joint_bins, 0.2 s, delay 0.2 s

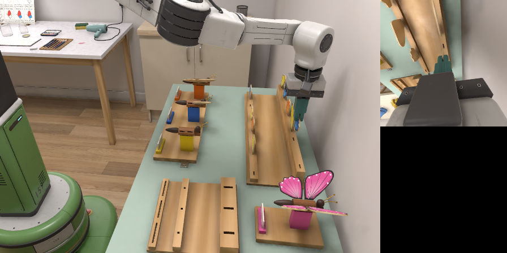R joints 47 75 -100 79 77 -77 -48, 920 -134 149, 0 0 -100, 99 -12 0, 2. Torso joints 606. Base. Camera 630 -910 638, -2 83 -56, 100 2 -2

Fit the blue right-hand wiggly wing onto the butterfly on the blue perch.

140 133 132 147 141 122 152 0 128 128 128 128
